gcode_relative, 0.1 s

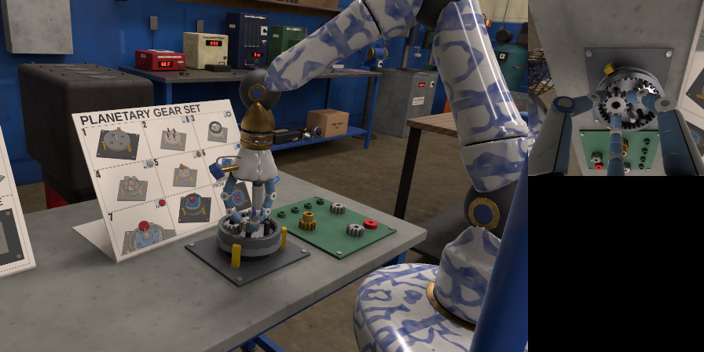R 396 252 86, 0 1 -100, 97 -25 -1, 32, tips 0 -24 146, 21 12 146, -21 12 146. Base. Camera -279 599 444, 83 -46 -33, -46 -89 7

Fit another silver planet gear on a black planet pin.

G91 G1 X0.4 Y0.4 Z-3.2 A0.0 B0.0 C0.0 S17.2
